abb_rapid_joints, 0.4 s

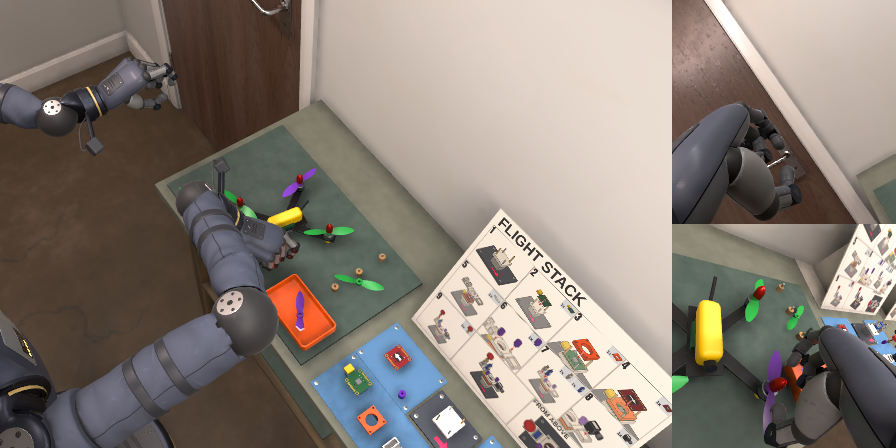R joints 107 12 -115 94 72 -92 127, 572 -77 54, 5 -5 -100, 69 -72 7, 28, tips 15 16 108, 16 76 109, 7 43 69, -10 41 60, -22 41 54. L joints 103 75 -109 126 -11 -44 102, 600 271 209, 81 -10 -58, -58 7 -81, 10, tips 18 -29 106, 18 -65 108, 6 -44 74, -10 -40 66, -21 -39 60. Torso joints 611. Camera 176 -637 1246, 39 38 -84, 76 -64 6
T_ROB_R: MoveAbsJ [107.3,12.2,-115.2,93.9,72.4,-92.0,127.1], vmax, fine, tool0;
T_ROB_R: g_MoveTo 28.2;
T_ROB_R: Set_thumb [14.9,16.3,107.9];
T_ROB_R: Set_index [16.1,76.1,108.5];
T_ROB_R: Set_middle [6.5,42.7,69.4];
T_ROB_R: Set_ring [-9.9,41.1,59.9];
T_ROB_R: Set_little [-21.9,40.9,54.1];
T_ROB_L: MoveAbsJ [102.8,74.8,-109.0,126.0,-10.8,-44.3,102.2], vmax, fine, tool0;
T_ROB_L: g_MoveTo 10.3;
T_ROB_L: Set_thumb [17.7,-29.1,106.3];
T_ROB_L: Set_index [17.9,-65.3,107.9];
T_ROB_L: Set_middle [5.9,-43.5,73.7];
T_ROB_L: Set_ring [-10.1,-40.1,65.9];
T_ROB_L: Set_little [-21.5,-38.8,59.7];
Set_torso [611.1];

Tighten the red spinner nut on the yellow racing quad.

T_ROB_R: MoveAbsJ [113.6,16.5,-112.2,97.6,74.2,-92.7,121.5], vmax, fine, tool0;
T_ROB_R: g_MoveTo 33.7;
T_ROB_R: Set_thumb [15.4,12.9,109.7];
T_ROB_R: Set_index [15.6,80.2,110.3];
T_ROB_R: Set_middle [6.5,43.3,74.5];
T_ROB_R: Set_ring [-9.9,41.2,64.4];
T_ROB_R: Set_little [-20.6,39.5,59.8];
T_ROB_L: MoveAbsJ [102.7,74.7,-109.1,126.0,-10.9,-44.4,102.2], vmax, fine, tool0;
T_ROB_L: g_MoveTo 10.4;
T_ROB_L: Set_thumb [17.3,-28.4,106.5];
T_ROB_L: Set_index [18.0,-65.2,108.0];
T_ROB_L: Set_middle [5.8,-43.6,73.9];
T_ROB_L: Set_ring [-10.2,-40.4,66.0];
T_ROB_L: Set_little [-20.9,-38.8,59.2];
